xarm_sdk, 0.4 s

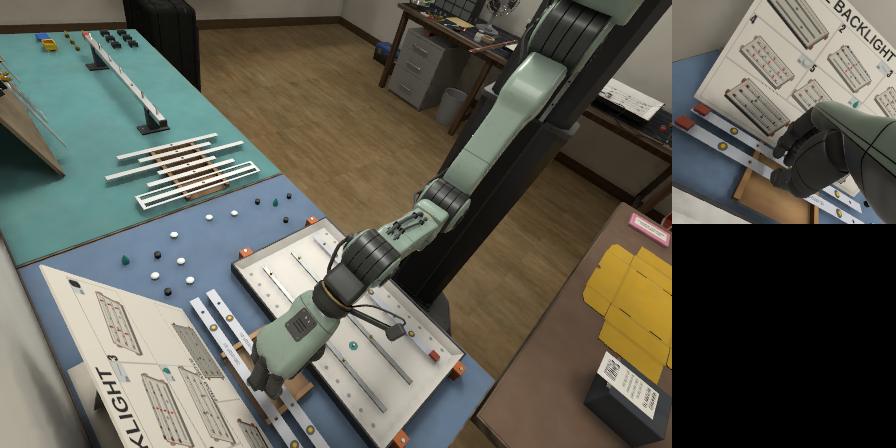R 774 3 860, 5 -1 -100, 98 -17 5, 14, tips 19 39 149, 31 73 150, 8 73 150, -13 48 80. Base. Camera 975 104 1469, -63 -32 -70, -63 74 23
arm.set_servo_cartesian([774.1, 3.1, 860.3, 176.9, -0.1, 80.2])
arm.set_gripper_position(106)
arm.move_thumb(19.0, 39.4, 148.9)
arm.move_index(30.7, 73.0, 150.3)
arm.move_middle(7.9, 72.8, 150.3)
arm.move_ring(-13.4, 48.4, 79.5)
base.move(0.0, 0.0, 0.0)

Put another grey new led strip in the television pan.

arm.set_servo_cartesian([774.2, 3.2, 839.8, 176.9, -0.1, 80.2])
arm.set_gripper_position(105)
arm.move_thumb(19.1, 39.2, 149.1)
arm.move_index(30.7, 73.1, 150.3)
arm.move_middle(7.9, 72.0, 150.3)
arm.move_ring(-13.4, 48.7, 79.0)
base.move(-0.2, 0.0, 0.0)
